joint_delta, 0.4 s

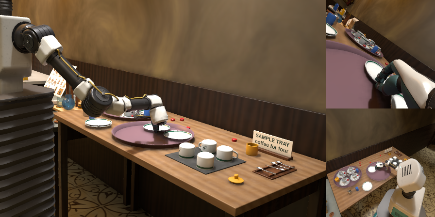R joints 12 44 71 103 -46 -70, 527 -427 825, 43 25 -87, 75 43 50, 0, tips 15 38 125, 23 52 126, 6 52 125, -10 43 56, -22 42 51. Torso joints 369. Base. Camera -956 -1320 1320, 85 49 -22, 51 -86 5

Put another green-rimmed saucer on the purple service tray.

R491514528495507528521t500490499i500512499m500511500r500498504l501498505 B500500500
